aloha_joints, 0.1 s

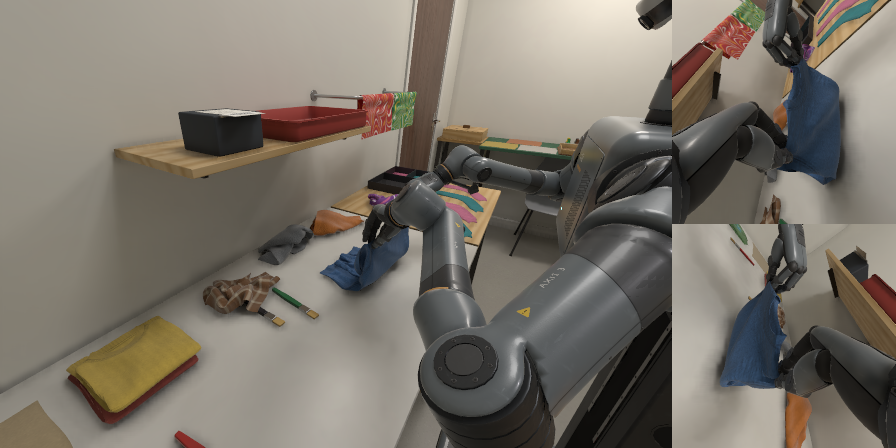R joints -2 60 -14 141 48 -52 -14, 487 -178 948, 40 -1 -91, 49 85 20, 0, tips 15 39 124, 24 50 125, 6 50 126, -13 47 121. L joints 30 61 -52 138 25 -52 20, 489 51 948, 40 1 -92, -49 85 -21, 0, tips 15 -41 124, 24 -53 126, 6 -51 126, -13 -47 121. Torso joints 644. Base. Camera 232 672 1317, 47 -77 -43, -85 -53 2
[0.526, 1.066, -0.914, 2.407, 0.431, -0.916, 0.357, 0.00, 0.015, -0.041, 0.124, 0.024, -0.053, 0.126, 0.006, -0.051, 0.126, -0.013, -0.047, 0.121, -0.042, 1.039, -0.237, 2.457, 0.844, -0.911, -0.239, 0.00, 0.015, 0.039, 0.124, 0.024, 0.050, 0.125, 0.006, 0.050, 0.126, -0.013, 0.047, 0.121, 0.644, 0.000, 0.000, 0.000]

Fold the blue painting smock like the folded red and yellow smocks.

[0.524, 1.067, -0.914, 2.407, 0.429, -0.914, 0.356, 0.00, 0.023, -0.082, 0.099, 0.022, -0.025, 0.112, 0.006, -0.036, 0.118, -0.012, -0.047, 0.121, -0.011, 1.196, -0.303, 2.459, 0.836, -0.782, -0.128, 0.00, 0.023, 0.081, 0.099, 0.022, 0.024, 0.111, 0.006, 0.035, 0.117, -0.012, 0.047, 0.121, 0.644, 0.000, 0.000, 0.000]
